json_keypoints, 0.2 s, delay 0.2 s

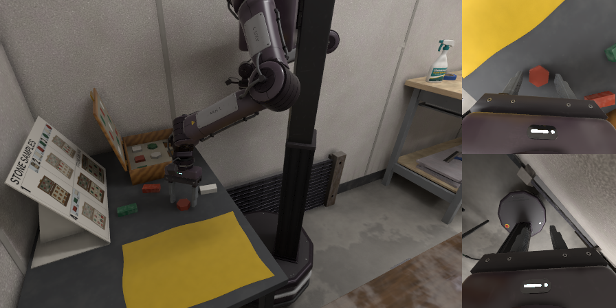R 173 -197 917, 0 0 -100, 0 -100 0, 44. L 234 398 824, 0 22 -97, 100 1 0, 66. Base. Camera -116 992 1393, 25 -83 -50, -96 -29 -1
{"right": {"points": [172.6, -196.7, 1036.9, 173.0, -164.4, 917.0, 173.0, -228.6, 916.8]}, "left": {"points": [233.6, 370.8, 940.9, 276.7, 397.8, 824.1, 190.6, 397.3, 823.9]}, "base": [0.0, 0.0, 0.000]}

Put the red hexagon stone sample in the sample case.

{"right": {"points": [172.6, -196.6, 1036.9, 173.1, -164.2, 916.9, 173.1, -228.5, 916.8]}, "left": {"points": [233.4, 371.1, 939.9, 260.6, 398.1, 823.0, 206.5, 397.8, 822.9]}, "base": [-0.1, 0.1, 0.000]}
